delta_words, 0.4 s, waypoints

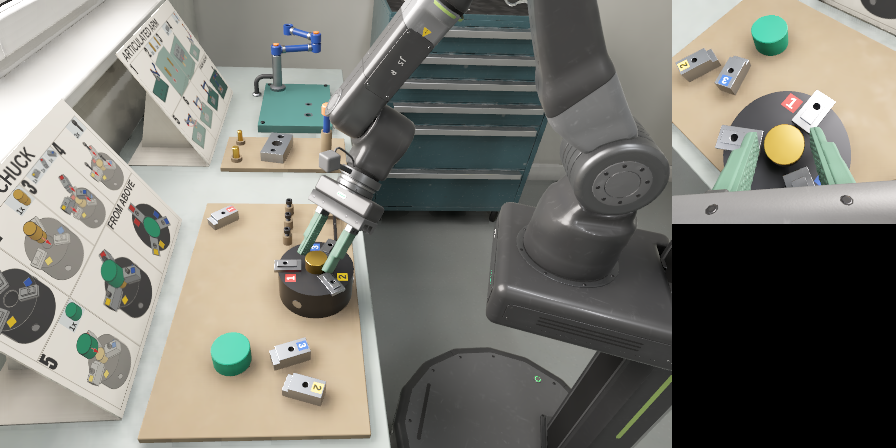R -10 513 539, -45 76 -48, -72 1 69, 46. Base. Camera 602, 2 64 77, 100 -4 0

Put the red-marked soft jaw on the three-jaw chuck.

R left 1 up 21 away 8 tipleft 2 B500500500
